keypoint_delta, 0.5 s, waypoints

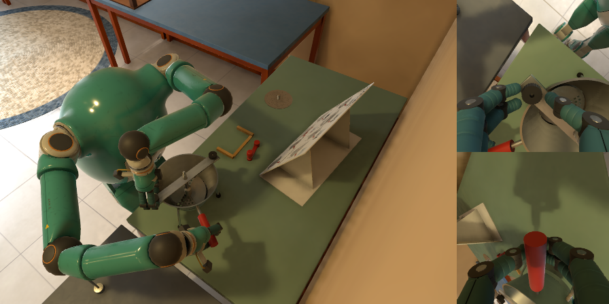R -64 836 366, 37 80 48, -74 56 -38, 8, tips 0 -11 145, 12 10 146, -12 17 146. L -237 790 468, -1 100 0, 4 0 100, 31, tips 0 25 145, 12 -24 146, -12 -23 146. Base. Camera 967, -2 78 62, 100 2 0

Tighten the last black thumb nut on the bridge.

R500499500494504497505496503t500503499i500497499m500495499 L498500500450499478551500522t500502500i500498500m500496500 B500500500
